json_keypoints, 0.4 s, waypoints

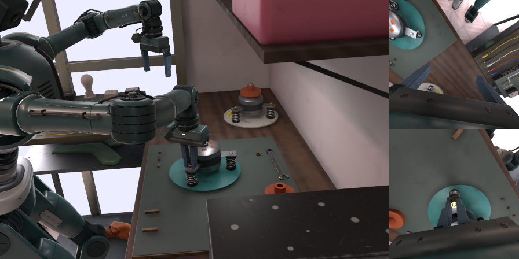R 480 -149 896, 1 0 -100, -73 68 -1, 13. L 474 204 1082, 0 0 -100, -45 89 0, 110. Base. Camera 258 -1051 1455, 23 87 -44, 96 -29 -6
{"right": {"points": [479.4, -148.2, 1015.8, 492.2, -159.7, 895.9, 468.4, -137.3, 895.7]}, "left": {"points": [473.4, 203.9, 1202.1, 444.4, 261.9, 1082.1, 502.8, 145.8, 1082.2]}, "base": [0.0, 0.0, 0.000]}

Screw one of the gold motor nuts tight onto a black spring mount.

{"right": {"points": [478.8, -149.0, 1014.2, 489.3, -158.9, 894.3, 469.9, -139.5, 894.1]}, "left": {"points": [473.2, 203.3, 1202.4, 444.2, 261.3, 1082.4, 502.7, 145.2, 1082.5]}, "base": [-0.1, 0.0, 0.000]}
